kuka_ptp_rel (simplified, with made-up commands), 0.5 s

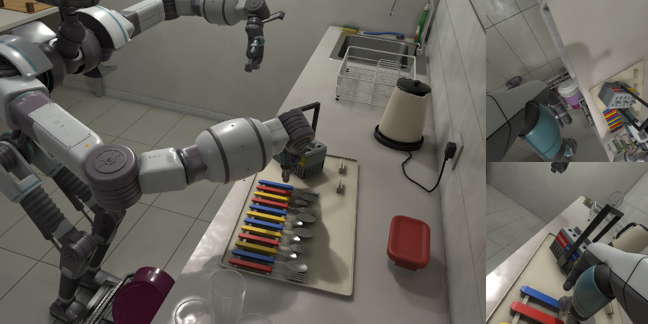R joints 112 26 -74 72 106 -71 -47, 842 20 957, 1 3 -100, 1 100 3, 4, tips 22 41 153, 24 75 155, 9 55 93. L joints 91 93 -52 105 143 -77 109, 588 413 1139, 16 -99 0, -1 0 100, 29, tips 22 -34 153, 30 -82 155, 6 -83 154. Torso joints 379. Base. Camera 1009 -1040 1699, -23 80 -56, 94 32 7

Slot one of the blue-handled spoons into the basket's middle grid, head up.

R: PTP_REL {A1 -2.01, A2 0.16, A3 0.06, A4 -0.10, A5 -1.11, A6 1.17, A7 -0.93}
R: GRIP(3.6)
L: PTP_REL {A1 -0.01, A2 0.07, A3 -0.03, A4 0.00, A5 0.07, A6 0.00, A7 -0.09}
L: GRIP(28.7)
